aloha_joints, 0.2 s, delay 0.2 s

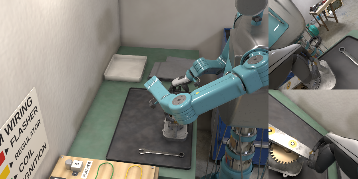R joints 11 20 -51 129 -15 -101 61, 340 -106 108, -1 0 -100, 98 -20 -1, 5, tips 18 33 106, 18 61 108, 6 44 63. L joints 67 23 -88 85 100 -95 -113, 339 106 107, -1 0 -100, 100 8 -1, 5, tips 18 -32 107, 18 -60 107, 6 -45 63. Torso joints 393. Base. Camera 291 1300 1089, 17 -82 -56, -98 -18 -3
[1.164, 0.399, -1.528, 1.487, 1.745, -1.654, -1.978, 0.05, 0.018, -0.032, 0.107, 0.018, -0.060, 0.107, 0.006, -0.045, 0.063, 0.191, 0.348, -0.886, 2.246, -0.265, -1.760, 1.058, 0.05, 0.018, 0.033, 0.106, 0.018, 0.061, 0.108, 0.006, 0.044, 0.063, 0.393, 0.000, 0.000, 0.000]

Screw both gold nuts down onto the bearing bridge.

[1.161, 0.409, -1.519, 1.493, 1.749, -1.643, -1.951, 0.04, 0.018, -0.032, 0.107, 0.018, -0.060, 0.107, 0.006, -0.044, 0.064, 0.198, 0.362, -0.883, 2.252, -0.240, -1.742, 1.034, 0.04, 0.018, 0.033, 0.106, 0.018, 0.061, 0.108, 0.006, 0.044, 0.063, 0.393, 0.000, 0.000, 0.000]
